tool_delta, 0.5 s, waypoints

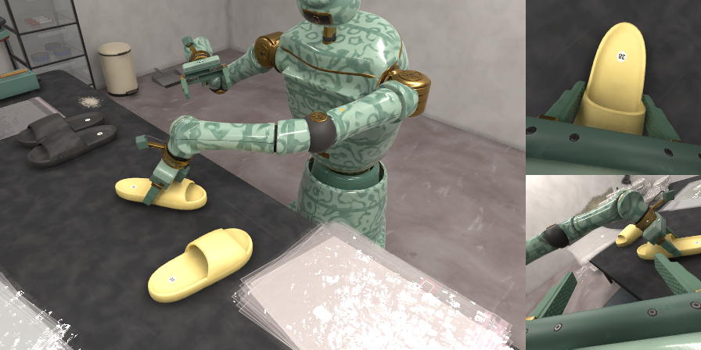R -155 474 1068, 24 19 -95, -96 19 -20, 110. L -275 638 814, -53 84 11, 18 -2 98, 77. Camera 1419, 0 59 81, 100 0 0

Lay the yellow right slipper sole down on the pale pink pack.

R500500500 L477464409508500488484
